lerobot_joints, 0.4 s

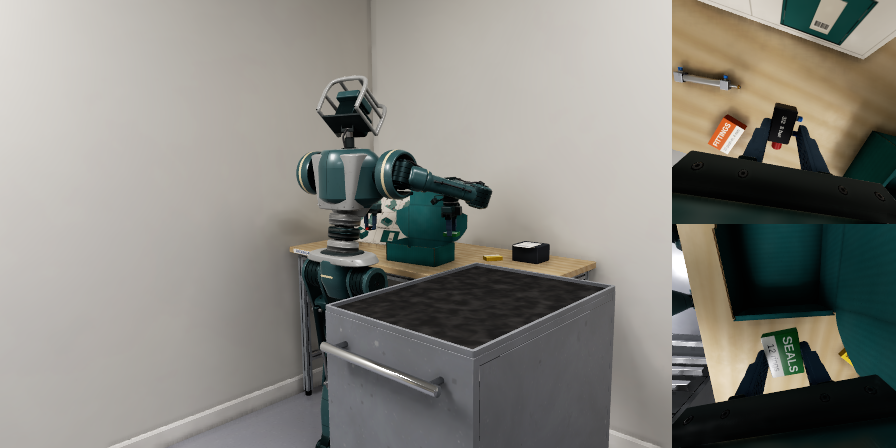R joints 68 38 -72 98 71 -95 -46, 477 -172 144, 3 -1 -100, 98 22 2, 44. L joints 79 48 -89 71 -95 81 -152, 545 347 116, 0 0 -100, 9 -100 0, 36. Torso joints 495. Base. Camera -1516 -1424 533, 71 69 -14, 70 -72 -3
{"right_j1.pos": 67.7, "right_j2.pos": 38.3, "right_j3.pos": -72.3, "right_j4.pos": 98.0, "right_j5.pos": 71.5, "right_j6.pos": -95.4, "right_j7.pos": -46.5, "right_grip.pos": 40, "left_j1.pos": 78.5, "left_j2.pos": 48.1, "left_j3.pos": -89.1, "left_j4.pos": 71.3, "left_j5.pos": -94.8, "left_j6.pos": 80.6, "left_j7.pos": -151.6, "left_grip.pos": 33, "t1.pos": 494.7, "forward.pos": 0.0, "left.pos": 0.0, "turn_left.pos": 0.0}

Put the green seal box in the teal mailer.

{"right_j1.pos": 66.2, "right_j2.pos": 24.6, "right_j3.pos": -73.4, "right_j4.pos": 91.2, "right_j5.pos": 68.5, "right_j6.pos": -96.0, "right_j7.pos": -30.3, "right_grip.pos": 31, "left_j1.pos": 78.6, "left_j2.pos": 48.2, "left_j3.pos": -89.1, "left_j4.pos": 71.5, "left_j5.pos": -94.8, "left_j6.pos": 80.6, "left_j7.pos": -151.4, "left_grip.pos": 24, "t1.pos": 494.8, "forward.pos": 0.1, "left.pos": -0.1, "turn_left.pos": 0.0}
